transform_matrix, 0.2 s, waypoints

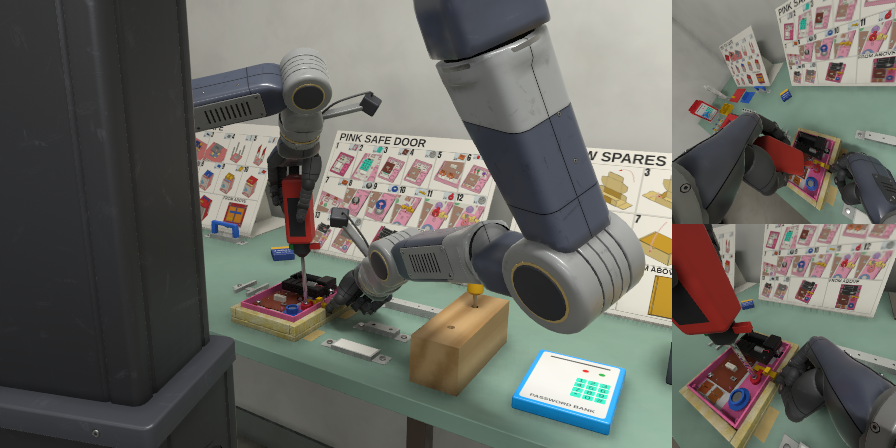R 476 -3 28, 9 66 -74, 99 -14 0, 0, tips 21 44 81, 17 48 124, 6 44 75, -10 40 66, -22 39 60. L 476 37 195, 1 -4 -100, -87 -50 1, 34, tips -1 -22 122, 21 -67 125, 5 -74 125, -15 -72 121, -29 -84 110. Base. Camera -414 -250 428, 93 25 -27, 26 -97 -1
right matrix: 0.102 0.990 0.094 0.476 0.735 -0.138 0.664 -0.003 0.671 0.001 -0.742 0.028; gripper: 0.000; thumb: 0.021 0.044 0.081; index: 0.017 0.048 0.124; middle: 0.006 0.044 0.075; ring: -0.010 0.040 0.066; little: -0.022 0.039 0.060
left matrix: 0.499 -0.866 0.010 0.476 -0.866 -0.499 -0.035 0.037 0.036 0.009 -0.999 0.195; gripper: 0.034; thumb: -0.001 -0.022 0.122; index: 0.021 -0.067 0.125; middle: 0.005 -0.074 0.125; ring: -0.015 -0.072 0.121; little: -0.029 -0.084 0.110
base: 0.000 0.000 0.000

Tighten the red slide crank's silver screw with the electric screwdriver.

right matrix: 0.102 0.990 0.093 0.477 0.735 -0.138 0.664 -0.003 0.670 0.001 -0.742 0.028; index: 0.017 0.048 0.125; middle: 0.006 0.044 0.074; little: -0.023 0.039 0.061
left matrix: 0.549 -0.836 0.001 0.476 -0.836 -0.549 -0.029 0.038 0.024 0.015 -1.000 0.193; gripper: 0.018; thumb: 0.029 -0.066 0.103; index: 0.020 -0.050 0.119; middle: 0.004 -0.057 0.119; ring: -0.013 -0.064 0.119; little: -0.028 -0.084 0.110
